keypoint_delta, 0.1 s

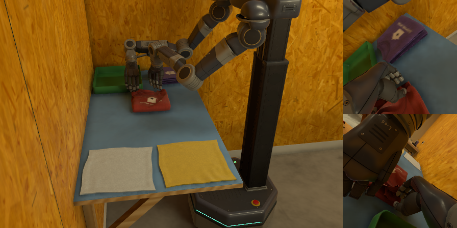R -192 723 1519, 2 98 -18, 14 -19 -97, 16, tips 15 31 124, 21 62 125, 4 62 125, -13 63 122, -27 65 110. L -66 723 1545, 5 96 -27, 16 -27 -95, 20, tips 15 -29 124, 21 -64 126, 4 -64 125, -13 -65 121, -28 -67 109. Base. Camera 1564, 0 50 87, 100 1 0

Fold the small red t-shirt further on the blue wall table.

R500499500497500518498503508t500499500m500500500r500500500l500500500 L499499502499506513496502523t500500500i500500500m500500500r500500501l500500500 B500500500
